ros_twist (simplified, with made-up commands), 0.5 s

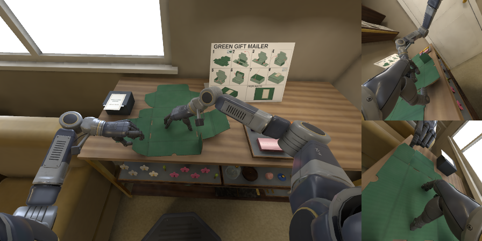R 520 -15 15, 3 3 -100, 23 97 4, 96, tips 13 -13 123, 24 105 124, 6 106 125, -10 41 66, -21 39 60. L 427 159 47, -2 -54 -84, 1 84 -54, 26, tips 17 -20 105, 16 -77 107, 6 -44 75, -9 -40 66, -21 -39 60. Base. Head -3 50. Camera 105 -3 557, 64 -3 -76, -5 -100 0

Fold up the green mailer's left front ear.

right_twist: {linear: {x: -0.001, y: -0.001, z: 0.000}, angular: {x: 0.00, y: 0.00, z: 0.00}}
right_gripper: {position: 0.096}
right_thumb: {thumb_x: 0.004, thumb_y: 0.001, thumb_z: 0.000}
right_index: {index_x: 0.000, index_y: 0.000, index_z: 0.000}
right_middle: {middle_x: 0.000, middle_y: 0.002, middle_z: 0.000}
right_ring: {ring_x: 0.000, ring_y: 0.000, ring_z: 0.000}
right_little: {little_x: 0.000, little_y: 0.000, little_z: 0.000}
left_twist: {linear: {x: 0.002, y: -0.064, z: 0.048}, angular: {x: 0.02, y: -0.01, z: 0.07}}
left_gripper: {position: 0.027}
left_thumb: {thumb_x: -0.002, thumb_y: 0.007, thumb_z: 0.002}
left_index: {index_x: 0.000, index_y: 0.000, index_z: 0.000}
left_middle: {middle_x: 0.000, middle_y: 0.000, middle_z: 0.000}
left_ring: {ring_x: 0.000, ring_y: 0.000, ring_z: 0.000}
left_little: {little_x: 0.000, little_y: 0.000, little_z: 0.000}
cmd_vel: {linear: {x: 0.000, y: 0.000}, angular: {z: 0.000}}
head: {pan: 0.00, tilt: 0.00}
